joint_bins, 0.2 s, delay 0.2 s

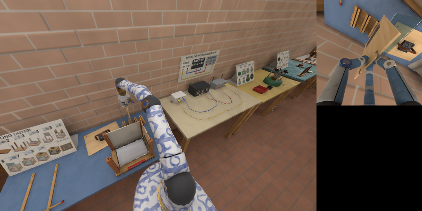R joints 12 64 45 45 -44 68 -70, 750 44 1011, 25 1 -97, 2 100 2, 0, tips 0 -10 146, 4 4 145, -5 4 145. Torso joints 585. Base. Camera 14 112 1617, 66 -35 -67, -47 -88 0

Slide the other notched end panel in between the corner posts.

134 106 132 144 136 135 134 65 128 128 128 128 128 128 128 128 128 128 128 128 128
